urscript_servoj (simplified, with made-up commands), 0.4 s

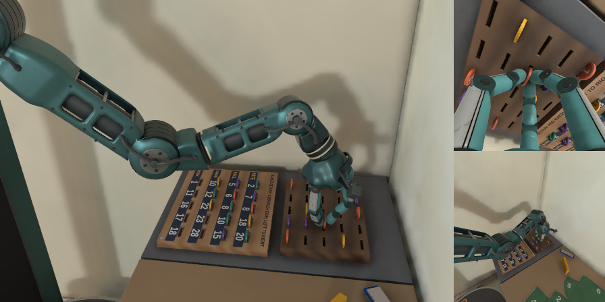R joints -27 38 70 -11 -70 -163, 591 240 51, 0 0 -100, -98 -18 0, 5, tips 0 -14 153, 8 5 153, -8 5 153. Torso joints 523. Base. Camera 679 -511 628, -32 81 -49, 94 35 -4
servoj([-0.4738, 0.6596, 1.2255, -0.1963, -1.2167, -2.8461])
rq_move(246)
set_thumb([0.000, -0.014, 0.153])
set_index([0.008, 0.005, 0.153])
set_middle([-0.008, 0.005, 0.153])
set_torso([0.523])
set_base([0.000, 0.000, 0.0000])

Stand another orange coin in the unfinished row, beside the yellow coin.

servoj([-0.4915, 0.5992, 1.4485, -0.1986, -1.3798, -2.8628])
rq_move(255)
set_thumb([0.000, 0.001, 0.145])
set_index([-0.009, -0.005, 0.141])
set_middle([0.010, -0.005, 0.141])
set_base([0.000, 0.000, 0.0001])
